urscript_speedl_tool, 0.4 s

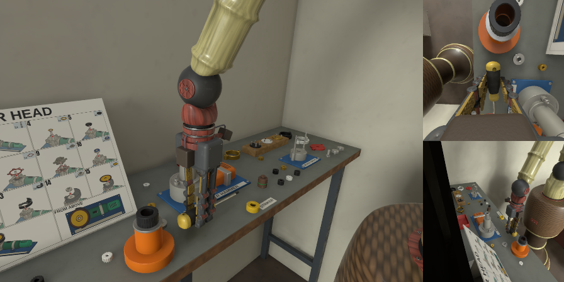R -20 358 492, 0 100 0, -74 0 67, 32. Camera 411, 1 36 93, 100 -3 0

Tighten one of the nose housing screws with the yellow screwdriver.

speedl(in_tool([0.002, 0.040, -0.201, -0.01, 0.30, 0.00]), a=5)
rq_move(218)
